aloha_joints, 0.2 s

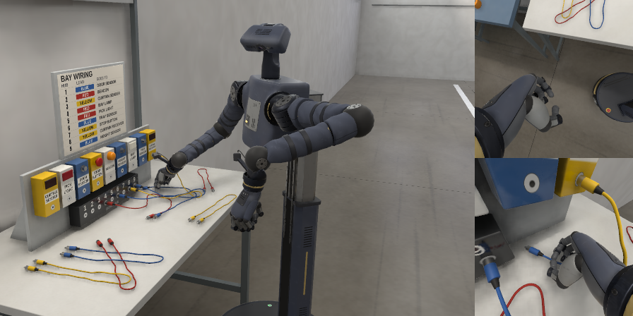R joints -1 51 -33 106 -3 -86 146, 430 -433 8, 45 -5 -89, -10 -100 0, 0, tips 18 38 106, 20 51 108, 6 44 67, -10 40 59, -21 39 54. L joints 58 104 -74 110 97 -66 17, 310 492 210, -50 -21 -84, -84 -12 53, 11, tips 17 -29 107, 18 -65 107, 7 -44 74, -10 -41 66, -21 -39 59. Torso joints 831. Base. Camera 797 1677 803, -33 -90 -29, -94 34 2
[1.005, 1.823, -1.298, 1.926, 1.694, -1.143, 0.305, 0.11, 0.017, -0.029, 0.107, 0.018, -0.065, 0.107, 0.007, -0.044, 0.074, -0.010, -0.041, 0.066, -0.021, -0.039, 0.059, -0.010, 0.885, -0.574, 1.846, -0.045, -1.502, 2.543, 0.00, 0.018, 0.038, 0.106, 0.020, 0.051, 0.108, 0.006, 0.044, 0.067, -0.010, 0.040, 0.059, -0.021, 0.039, 0.054, 0.831, 0.000, 0.000, 0.000]

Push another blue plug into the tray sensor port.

[1.006, 1.823, -1.296, 1.926, 1.695, -1.146, 0.304, 0.11, 0.017, -0.029, 0.106, 0.017, -0.065, 0.107, 0.007, -0.044, 0.074, -0.010, -0.041, 0.066, -0.021, -0.039, 0.059, -0.023, 0.842, -0.581, 1.881, -0.073, -1.604, 2.598, 0.00, 0.018, 0.044, 0.103, 0.021, 0.045, 0.104, 0.006, 0.044, 0.064, -0.010, 0.040, 0.058, -0.021, 0.040, 0.052, 0.830, 0.000, 0.000, 0.000]
